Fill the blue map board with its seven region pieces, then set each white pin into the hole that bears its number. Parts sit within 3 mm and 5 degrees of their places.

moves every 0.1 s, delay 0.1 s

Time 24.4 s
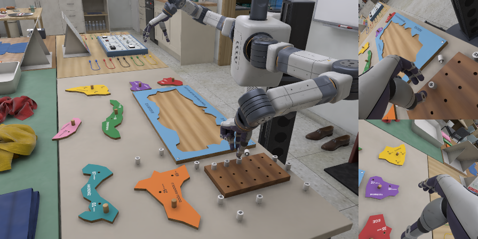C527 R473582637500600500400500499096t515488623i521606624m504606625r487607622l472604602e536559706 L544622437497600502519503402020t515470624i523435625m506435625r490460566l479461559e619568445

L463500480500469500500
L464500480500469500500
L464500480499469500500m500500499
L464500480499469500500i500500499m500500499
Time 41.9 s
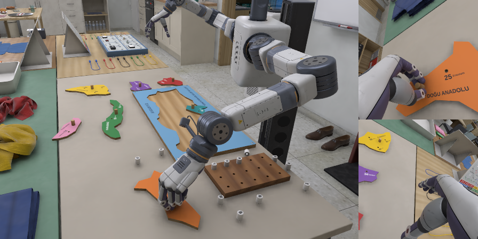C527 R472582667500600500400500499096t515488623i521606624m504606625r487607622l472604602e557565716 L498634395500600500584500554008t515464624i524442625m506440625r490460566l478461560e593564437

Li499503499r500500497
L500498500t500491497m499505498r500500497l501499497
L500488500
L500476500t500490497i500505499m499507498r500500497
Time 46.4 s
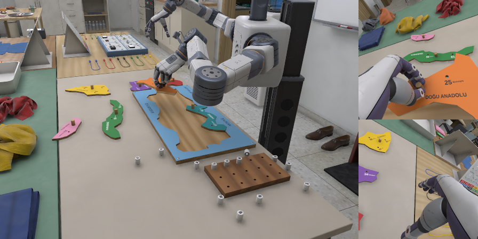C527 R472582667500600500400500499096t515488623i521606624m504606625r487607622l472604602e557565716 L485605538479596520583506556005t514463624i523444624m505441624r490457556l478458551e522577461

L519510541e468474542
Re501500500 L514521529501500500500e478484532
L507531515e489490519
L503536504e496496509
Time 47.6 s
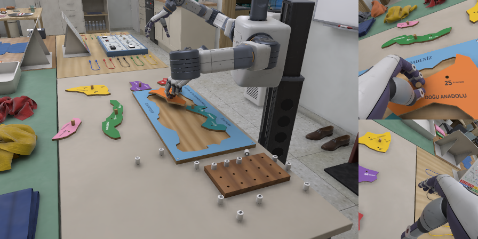C527 R472582667500600500400500499096t515488623i521606624m504606625r487607622l472604602e557565716 L494626557478595521582506556005t514463624i523444624m505441624r490457556l478458551e506569482

L500502500502498500500
L499504500503495499500
L499505500503494499500
L499505500503494499500
hold
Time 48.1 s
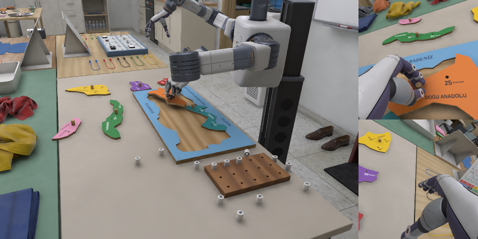C527 R472582667500600500400500499096t515488623i521606624m504606625r487607622l472604602e557565716 L494627557478595523579504561005t514463624i523444624m505441624r490457556l478458551e506571482

hold
hold
L501503500
L501506500500500499500
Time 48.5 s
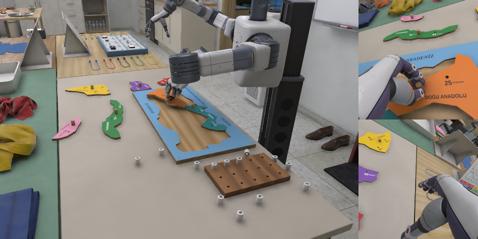C527 R472582667500600500400500499096t515488623i521606624m504606625r487607622l472604602e557565716 L494628557478595524577502564005t514463624i523444624m505441624r490457556l478458551e506572483

L501507500
L500506500
L500505501
L500502503t501486495
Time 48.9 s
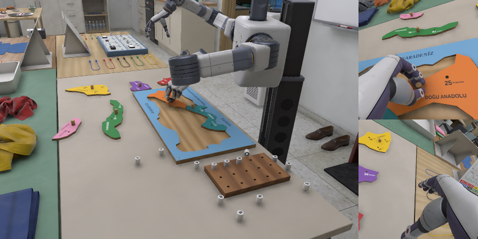C527 R472582667500600500400500499096t515488623i521606624m504606625r487607622l472604602e557565716 L494631557479595523577502564005t514463624i523444624m505441624r490457556l478458551e506574483

hold
L500500501
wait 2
Lt501493497i500502499m500504498
L500499500t499500500i500501500m500501500
Lt500502500i500498500m500498500
L500497500t500504500i500496500m500496500
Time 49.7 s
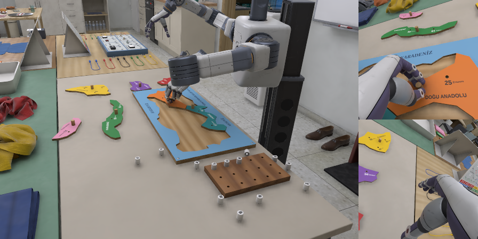C527 R472582667500600500400500499096t515488623i521606624m504606625r487607622l472604602e557565716 L494631558479595523577502564006t514464624i523444624m505441624r490457556l478458551e505575484

L500493500t501507500i500492500m500493500r500501502l500501501
L500491500t501508500i500492501m500493501r500504503l501503503
L500493500t501505500m501497501r500501505l500502505
Li501498501r500501504
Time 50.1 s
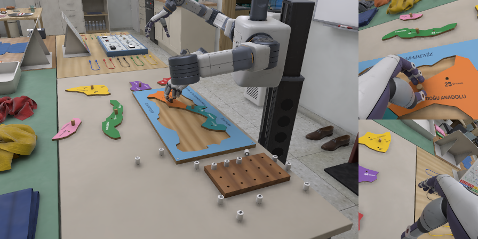C527 R472582667500600500400500499096t515488623i521606624m504606625r487607622l472604602e557565716 L494629558479595524577502563020t514470624i523437624m505434625r490458557l478460552e505573483

Li501499500r500500507l500500503
Lr500501505l500499503
L500499500r500500504
L500492500r500500502l501500502e499491500
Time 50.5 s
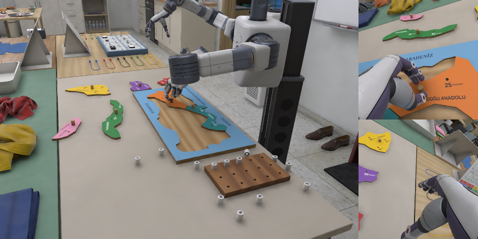C527 R472582667500600500400500499096t515488623i521606624m504606625r487607622l472604602e557565716 L494628558479595524577502564023t515472624i524435625m506434625r490460564l478461557e505573483

L500483500
L500480500
L500482500l500500501
L500490500
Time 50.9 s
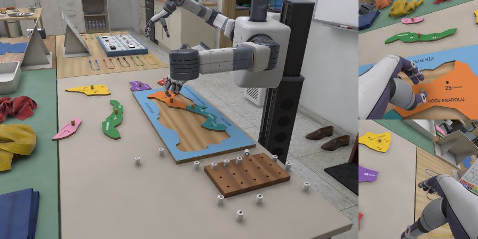C527 R472582667500600500400500499096t515488623i521606624m504606625r487607622l472604602e557565716 L494622558478595524577502564023t515472624i524434625m506434625r490460566l479461559e506569483

hold
hold
Re501498500 L500500500e499498500
R500497500e501495500 L500496500e499495499
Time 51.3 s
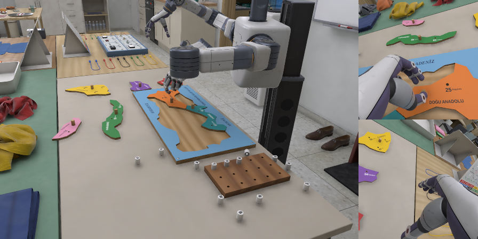C527 R472582667500600500400500499096t515488623i521606624m504606625r487607622l472604602e557565716 L494620558479595524577502564023t515472624i524434625m506434625r490460566l478461559e506567483

R500490500e501489500 L500491500e499491499
R500484500e500483500 L500484500e500484500
R500478500e500479500 L500478500e500478500
R500473500e498478499 L501473500e500476500
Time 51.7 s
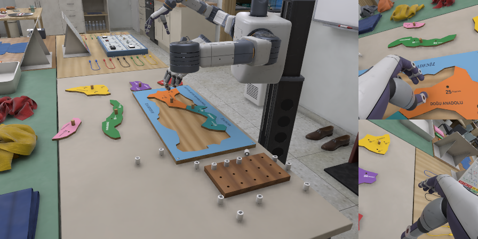C527 R472576667500600500400500499096t515488623i521606624m504606625r487607622l472604602e557561716 L494614558479595524577502564023t515472624i524434625m506434625r490460566l478461559e506563483

R500475500e498480499 L501476500e500478500
R500480500e499482500 L500480500e500481500
R500483500e500481500 L499482500e500481500
R500481500e501479500 L499480500e500480500
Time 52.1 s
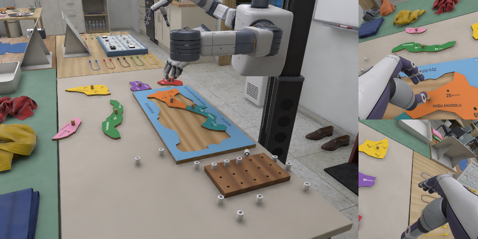C527 R472566667500600500400500499096t515488623i521606624m504606625r487607622l472604602e556552715 L494604558479595524577502564023t515472624i524434625m506434625r490460566l478461559e506554483

R501481500e501481500 L500481500e500481500
R501484500e501484500 L501484499e500484500
R500484500e500484500 L500484500e500484500
R499483500e500483500 L499484500e500484500
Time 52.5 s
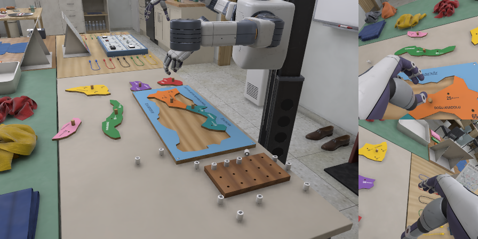C527 R473559667500600500400500499096t515488623i521606624m504606625r487607622l472604602e556544716 L494597557479595523577502564023t515472624i524434625m506434625r490460566l478461559e506546483

R500483500e500484500 L500484500e500484500
R500484500e500484500 L500484500e500484500
R500485500e500484500 L500484500e500484500
R500484500e500484500 L500484500e500484500
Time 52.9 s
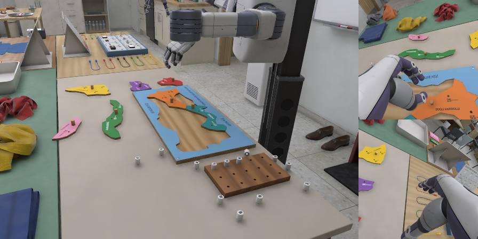C527 R472551667500600500400500499096t515488623i521606624m504606625r487607622l472604602e556537716 L494590557479595524577502564023t515472624i524434625m506434625r490460566l478461559e506539483

R500487500e501485501 L500487500e500485500
R500492500e502487501 L500492500e500489501
hold
hold
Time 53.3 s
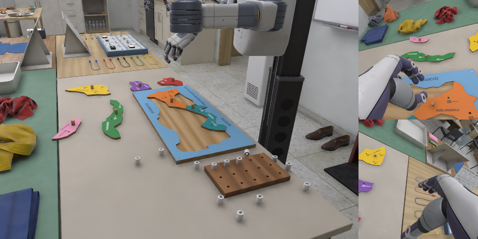C527 R472547667500600500400500499096t515488623i521606624m504606625r487607622l472604602e557530716 L494585557478595524577502564023t515472624i524434625m506434625r490460566l478461559e506532483

hold
hold
L499501499500502500500m500501500
L490506495499509499500t501498500m500502499
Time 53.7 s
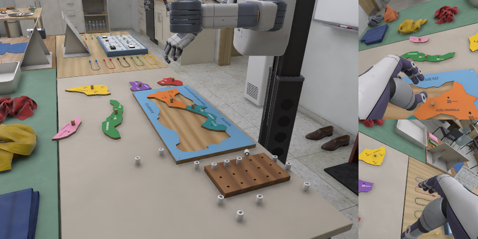C527 R472547667500600500400500499096t515488623i521606624m504606625r487607622l472604602e557530716 L494585558479595524577502563023t515472624i524434625m506434625r490460566l478461559e506532483

R500500500 L479512490497517498500t501493499i499502500m500504499r500500498l501500498
L471516485496524498500t500498500i499500500m500501500r500500499l501500500
L467519483496528498500t500495499i499502500m500502500r500500498l500500499e531499459
L466520483496529498500t500504501i500499501m500498501r500500501l500500501e529498466
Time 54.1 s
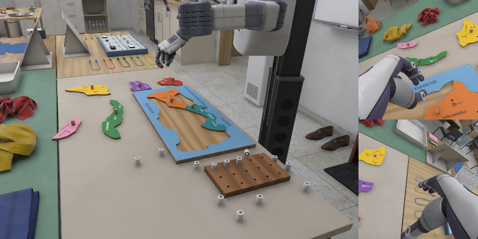C527 R472547667500600500400500499096t515488623i521606624m504606625r487607622l472604602e557530716 L485591553488596524592502539017t515468624i523435625m506437625r490460565l479461559e512533472

L466519484495529499500t500503501
L466519484495530500500t500504501i501499500
L466520484495530500500m500499500
L466520484495529500500e506496494
